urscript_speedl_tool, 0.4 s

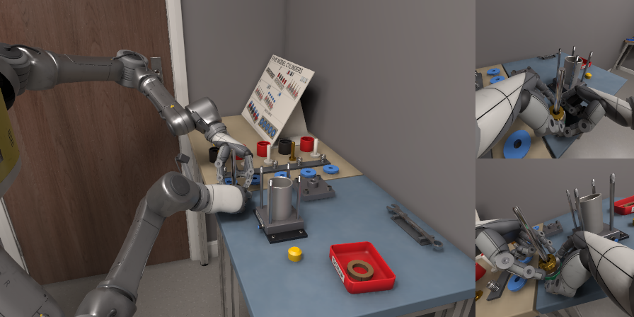R -18 485 810, 12 58 80, 99 0 -15, 27, tips 14 20 134, 17 78 135, 7 48 68, -11 47 60. L -18 450 816, -9 79 -61, -99 0 14, 25, tips 14 -22 134, 16 -79 135, 7 -46 80, -11 -43 71. Base. Camera 500, -1 42 91, 100 2 0

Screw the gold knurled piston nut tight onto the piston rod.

speedl(in_tool([0.000, 0.000, 0.000, 0.00, 0.00, 0.00]), a=5) # right
rq_move(227) # right
set_thumb([0.000, 0.000, 0.000]) # right
set_index([0.000, 0.000, 0.000]) # right
set_middle([0.000, 0.000, 0.000]) # right
set_ring([0.000, 0.000, 0.000]) # right
speedl(in_tool([-0.001, 0.004, 0.001, 0.45, -0.01, -0.60]), a=5) # left
rq_move(193) # left
set_thumb([0.000, 0.000, 0.000]) # left
set_index([0.000, 0.000, 0.000]) # left
set_middle([0.000, 0.000, 0.000]) # left
set_ring([0.000, 0.000, 0.000]) # left
set_base([0.000, 0.000, 0.000])
